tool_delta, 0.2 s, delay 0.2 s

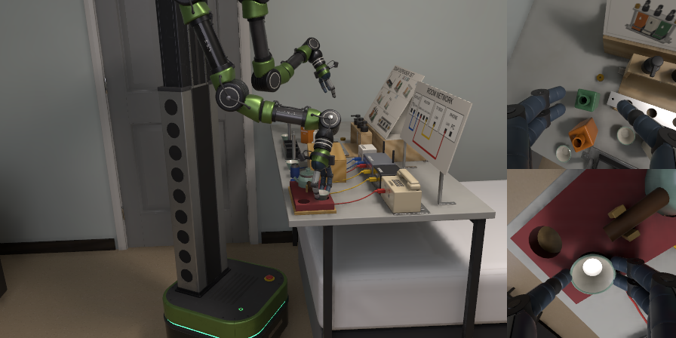R 204 598 1561, 0 100 0, 50 0 87, 45, tips 0 -31 145, 12 31 147, -12 31 146. L 357 397 2388, 35 88 30, 27 22 -94, 62, tips 0 40 145, 12 -39 147, -12 -39 147. Base. Camera 654, -1 31 95, 100 4 0

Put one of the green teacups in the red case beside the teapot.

R500500506500500500508t500496500i500505500m500505500 L500500500t500500500i500500501m500500501 B500500500
